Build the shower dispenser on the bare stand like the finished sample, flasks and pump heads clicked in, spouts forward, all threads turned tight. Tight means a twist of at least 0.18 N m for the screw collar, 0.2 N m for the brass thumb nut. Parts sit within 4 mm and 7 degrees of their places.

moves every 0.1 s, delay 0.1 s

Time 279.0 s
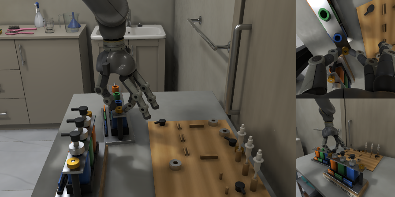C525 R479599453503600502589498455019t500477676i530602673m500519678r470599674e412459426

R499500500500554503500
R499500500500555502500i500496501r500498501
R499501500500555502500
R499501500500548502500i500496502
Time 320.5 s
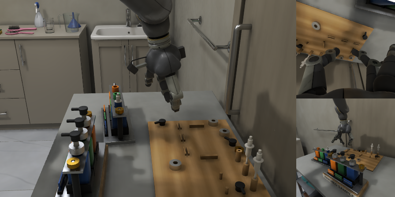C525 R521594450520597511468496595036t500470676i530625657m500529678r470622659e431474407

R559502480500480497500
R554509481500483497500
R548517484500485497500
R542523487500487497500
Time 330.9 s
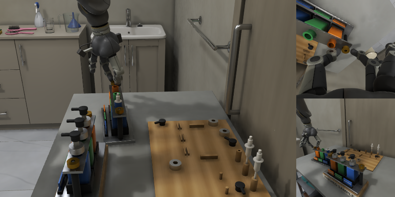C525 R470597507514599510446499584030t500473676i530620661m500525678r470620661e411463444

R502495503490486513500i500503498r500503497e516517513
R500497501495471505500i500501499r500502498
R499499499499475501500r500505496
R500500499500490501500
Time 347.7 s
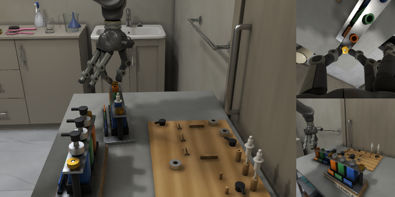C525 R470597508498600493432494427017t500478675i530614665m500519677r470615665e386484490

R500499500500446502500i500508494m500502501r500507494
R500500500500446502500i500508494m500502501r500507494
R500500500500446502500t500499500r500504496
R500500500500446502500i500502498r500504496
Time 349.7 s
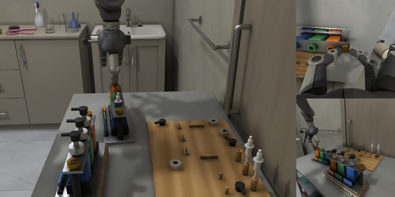C525 R470597508500600500474500596022t500476676i530625657m500522678r470625657e413468454

R500500500500449502500
R500500499500448502500
R500500499499448502500e510505493
R500500500499448502500
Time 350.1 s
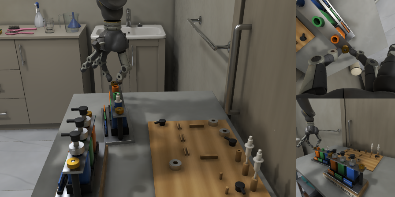C525 R470597508498600498412499548022t500476676i530625657m500522678r470625657e419470448

R499500501500447502500
R500500500500459502500
R500500499500481501500
R500500500
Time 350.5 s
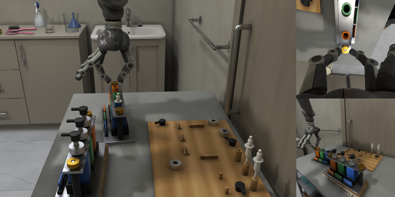C525 R470597508497600496401496483022t500476676i530625657m500522678r470625657e423472445

R500500500500500500500
hold
hold
R499504500t500502499m500497499
R499507500500504500500t500506498i500496503m500491497r500496503
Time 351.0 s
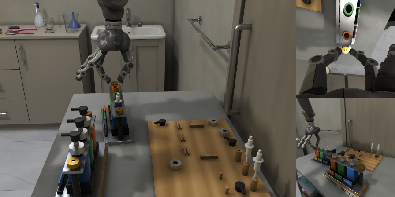C525 R470597508497600496402496482022t500476676i530625657m500522678r470625657e424472445

R500505500500523499500t500502499i500499500m500497499r500499500
R500502500500543498500t500504499i500497503m500494498r500497503
R499502500500552498500i500496504r500496503e488495511
R500502500500554498500r500495504
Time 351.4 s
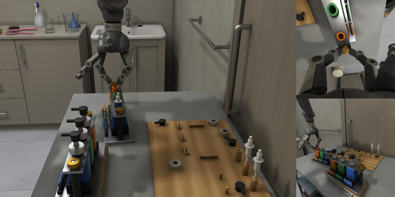C525 R470599508497600497403498526019t500478675i530623658m500520677r470623659e422472447

R500502500500554498500r500494504
R500502500501554498500i500499501r500496504
R500502500501554498500
R500502500501554498500
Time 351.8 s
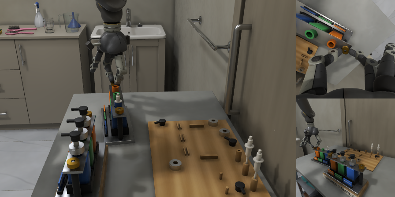C525 R470599508499600499453500588018t500478675i530619662m500519677r470617664e417470451

R500502500500553498500m500495499r500501499e485497515
R500502500500553499500
R500502500501554498500
R500502500501554498500
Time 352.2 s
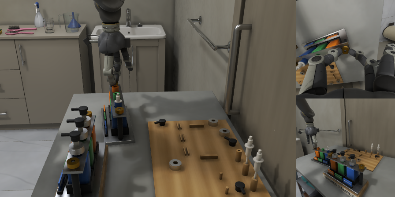C525 R471599508501600500532500595018t500478675i530619662m500519677r470614666e411469457

R500502500500554498500
R500502500500554498500
R500502500500554498500e484504519
R500502500500555498500
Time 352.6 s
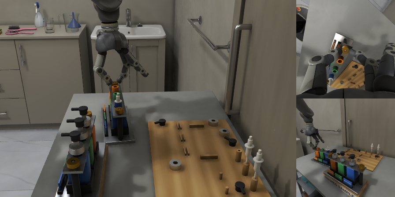C525 R470599508503600498591498541018t500478675i530619662m500519677r470614666e405469463

R500502500500556498500
R500502500500556497500
R500502500500556497500
R501502500500556498500
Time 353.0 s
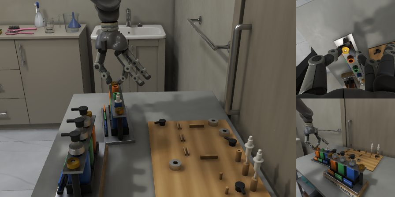C525 R470599508503600495591495459018t500478675i530619662m500519677r470614666e399471471

R501503500501557498500e486512522
R501503500500557497500
R500502500500556497500
R500502500500556498500
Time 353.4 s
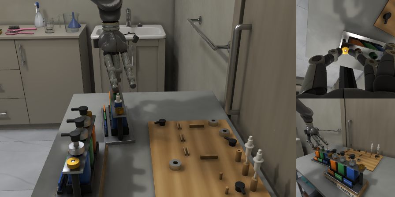C525 R470599508502600493528493404017t500478675i530619662m500518677r470614666e393476480

R500502499500548499500
R500503499500526499500
hold
R500503500500501500500
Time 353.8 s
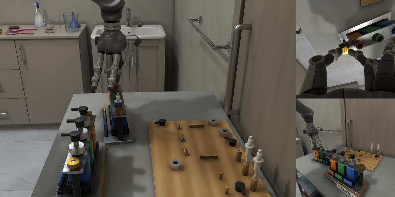C525 R470599508500600493474493404016t500478675i530619662m500517676r470614666e389480486

hold
R499500500t500502500m500498500r500503498
R499493499t500501500m500499500r500501500
R500489499500492501500t500499500m500501500
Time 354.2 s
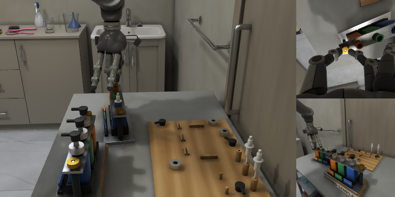C525 R470598508500600493473493404016t500478675i530619662m500517677r470615666e389480486

R500492500500470501500t500495500i500501499m500505500r500501500
R500497500500452501500t500494501i500503497m500508501r500506496
R500500500500447502500t500495501i500504496m500507501r500507494
R500500500500446502500t500496500m500505501r500508493
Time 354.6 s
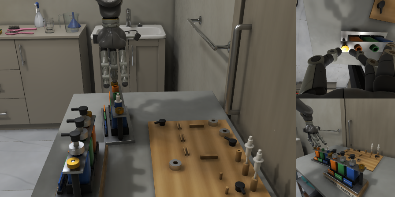C525 R470595508502600493524493403024t500475675i530618663m500522677r470617664e391476481

R501499500500446502500t500498500
R500499500499446502500
R500500499499446502500t500499500
R500500500500446502500r500505496e511493484
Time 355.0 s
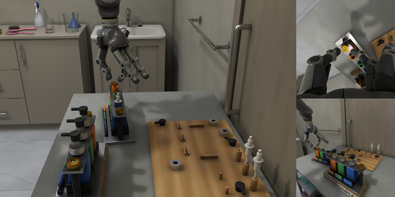C525 R470595508504600494588494454030t500472676i530618663m500525678r470619662e396471473

R500500500500446502500
R500499500500446502500r500505496
R500499500500446502500
R500500499500446502500
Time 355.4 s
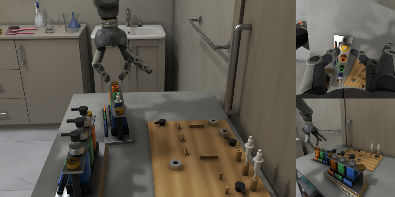C525 R471595508504600498594497535030t500472676i530618663m500525678r470624658e401468465

R500500499500447502500
R500502500500455502500r500502498
R500508500502475502500
R499512499503493501500
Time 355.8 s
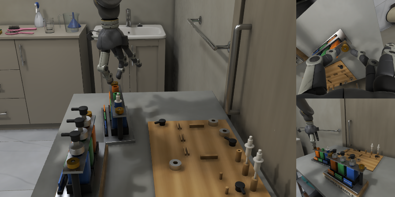C525 R471596508502600500547499588030t500472676i530618663m500525678r470623659e407467458

R500510499
R500506500501501500500e500503504
R500503500r500503497
hold
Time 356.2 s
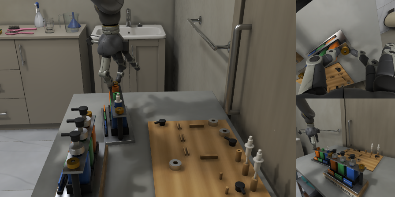C525 R471600508502600503546497589030t500472676i530618663m500525678r470623659e410468458

hold
R500500500500517500500t500501500i500507494m500499500r500502498
R500500500500531500500t500504500m500496500
R500500500500522500500
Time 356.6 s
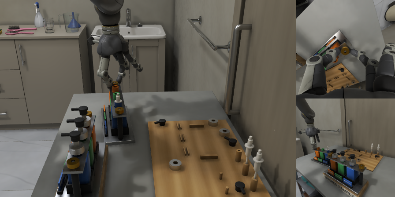C525 R471600508502600503560497580030t500472675i530620661m500525678r470622659e409468459

Rt500504500m500496500
R500500500500501500500t500498500m500496500
R500500500500504500500t500504499m500493498
R500501500500522500500t500517494i500497502m500476490r500499500
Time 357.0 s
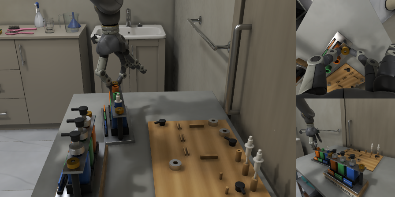C525 R471600508502600502571497570025t500473676i530624658m500522678r470622660e407468461

R500500500500538500500t500528488i500494505m500461479r500496503
R499500501500528500500t500531485i500491508m500458475r500493505
R500500500500510499500t500530486i500493506m500457475r500494504
Ri500494504r500496503
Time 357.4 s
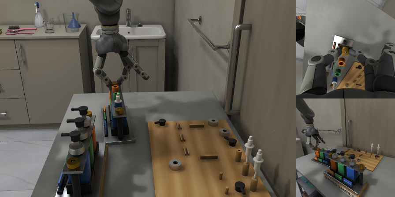C525 R470600508503600501592497538018t500477674i530615665m500519677r470612668e405469464

Ri500495504
R500499500500501500500i500497502r500501499
R500499500500508500500
R500499500500514500500
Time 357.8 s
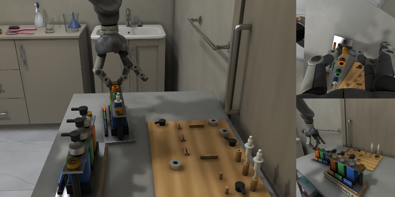C525 R470600508503600501593496536018t500477674i530608670m500519677r470607671e404469464

R500499500500510500500i500498501
hold
Ri500497502
Ri500496502
R500499500500502500500
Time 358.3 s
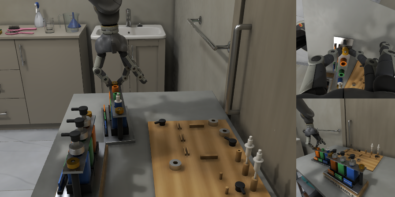C525 R470600508503600501597497525018t500478674i530606671m500519677r470603673e403469465

R500499500500508500500
R500499500500514500500i500497501r500505497
R500499500500511500500i500496502
hold
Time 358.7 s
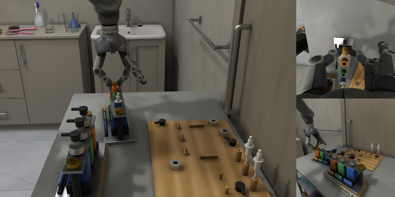C525 R470600508503600500599497515018t500478674i530602673m500519677r470604673e403469466

Ri500496502
hold
R500499500500502500500
R500499500500508500500
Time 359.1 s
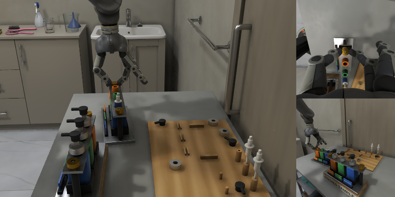C525 R470600508503600500599497511018t500478674i530597676m500519677r470608670e403470466

R500499500500514500500i500498500
R500499500500511500500
hold
hold
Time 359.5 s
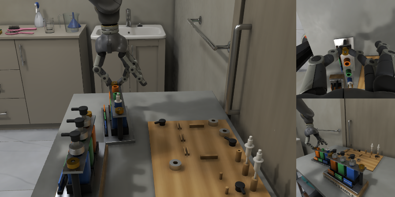C525 R471600508503600500600497498018t500478674i530595676m500519677r470608670e402470468

R500500499500508500500
R500500499500515500500
R500499499500511499500
hold
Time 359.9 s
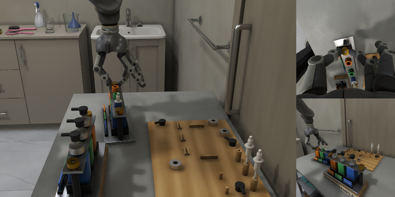C525 R471600508503600499599497485018t500478674i530595676m500519677r470608670e401470469

hold
R500500500500509500500
R500500500500516500500e495503508
R500499500500511500500
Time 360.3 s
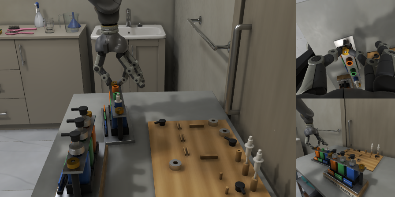C525 R471600508504600499597496476018t500478674i530595676m500519677r470608670e400470469

R500500500500504500500
hold
hold
R500500500500509500500
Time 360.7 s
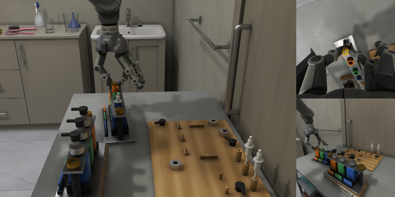C525 R471600508503600499596496471018t500478674i530595676m500519677r470608670e399471471

R500500499500515500500
R500500500500511500500
R500500500500505500500
hold
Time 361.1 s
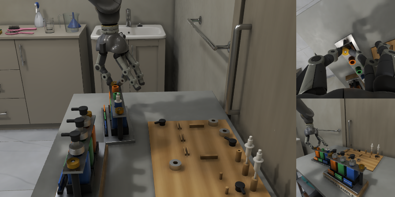C525 R471600508503600498591497458018t500478674i530595676m500519677r470608670e399471472

hold
R500500499500509500500
R500500499500516500500
R500500500500512500500
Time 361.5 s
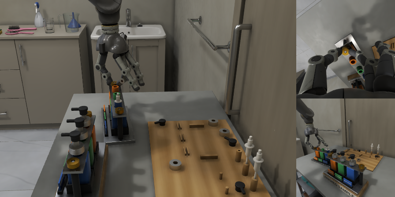C525 R471600508503600498587497451018t500477675i530595676m500519677r470608670e398472472

hold
hold
R500500500500509500500
R500500500500516500500
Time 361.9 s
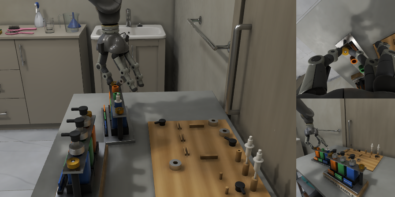C525 R471600508503600498583497445018t500477675i530595676m500519677r470608670e398472473

R500500500500512500500
hold
hold
Rt500522491m500466483
Rt500508498m500487496
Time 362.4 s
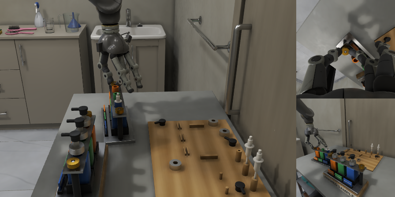C525 R470600508502600498576497435019t500477675i530595676m500519677r470608670e397473474

Rt500499500m500501500
Rt500498500m500502500
Rt500497499m500502499
Rt500496500m500503500
Rt500486500i500514493m500514500r500508494
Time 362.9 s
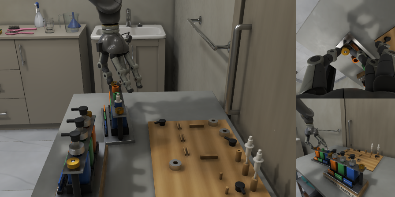C525 R471600508502600498575497434025t500474675i530595676m500522677r470608670e397473474

Rt500486501i500520489m500515501r500511492
Rt500490501m500511501r500509493
Ri500515489
Ri500512491m500501500r500505496
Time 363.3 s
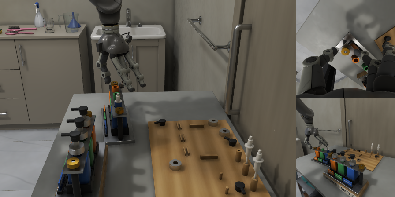C525 R471600508502600498575497434051t500462676i530613666m500536678r470615665e397473474

Ri500509493r500506495
Ri500505496r500505496
R500498500r500505496
R500496499i500501499r500505496
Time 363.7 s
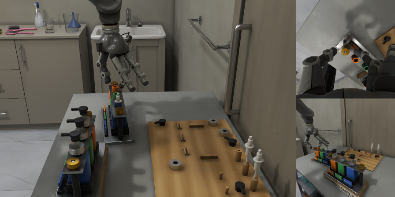C525 R471600508502600498575497434052t500461676i530624658m500536678r470618663e397473474

R500491499r500505496
R501485497500498500500r500504496
R507477487499488500500
R514473474499477500500r500503497
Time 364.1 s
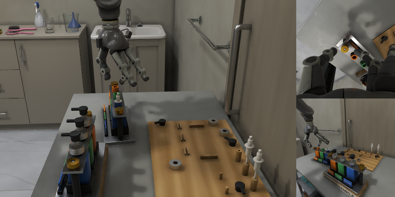C525 R471595507503600498577497437052t500461676i530624657m500536678r470622659e396471473

R521481462500467501500r500505496
R524492455499461502500
R526498453499458501500r500503497e519495475
R526499454499457501500e518496475
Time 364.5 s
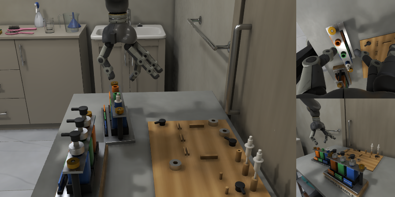C525 R480588489503600498599497485052t500461676i530624657m500536678r470625657e401465461

R525499454499458500500
R526500453499458500500
R525500454498458500500
R524500455498459500500
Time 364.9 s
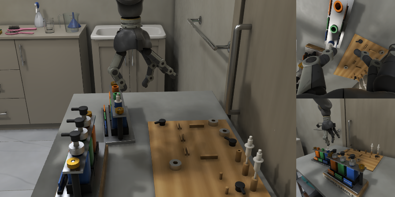C525 R492588469503600499588498548052t500461676i530624657m500536678r470625656e410464449

R524499456499460499500
R524501455499460499500
R524504455499459499500
R524509455499459499500
